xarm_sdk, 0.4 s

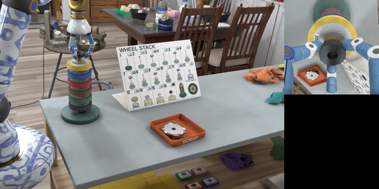R 274 383 285, 0 0 -100, 46 89 0, 35, tips 0 -25 145, 24 13 146, -21 12 145. Base. Camera 477 -881 732, 4 90 -44, 100 -2 6
arm.set_servo_cartesian([274.4, 382.9, 284.7, 179.9, -0.3, 152.7])
arm.set_gripper_position(211)
arm.move_thumb(0.0, -25.1, 145.4)
arm.move_index(24.0, 13.3, 145.6)
arm.move_middle(-21.1, 12.3, 145.3)
base.move(0.0, 0.0, 0.0)

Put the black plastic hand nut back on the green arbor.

arm.set_servo_cartesian([272.1, 383.8, 283.4, 180.4, -0.6, 100.8])
arm.set_gripper_position(123)
arm.move_thumb(1.0, -8.7, 138.3)
arm.move_index(0.0, 0.8, 133.6)
arm.move_middle(-1.8, 1.9, 135.4)
base.move(0.0, 0.1, 0.0)
